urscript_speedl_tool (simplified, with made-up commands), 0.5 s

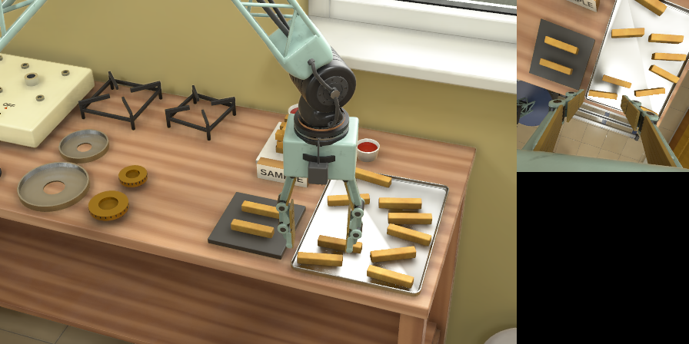R 66 1060 1149, -1 100 0, 99 1 -15, 94. Base. Camera 1131, -3 62 78, 100 4 0

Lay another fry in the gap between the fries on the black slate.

speedl(in_tool([-0.001, 0.001, 0.019, 0.00, 0.00, 0.00]), a=5)
rq_move(119)
set_base([0.000, 0.000, 0.000])
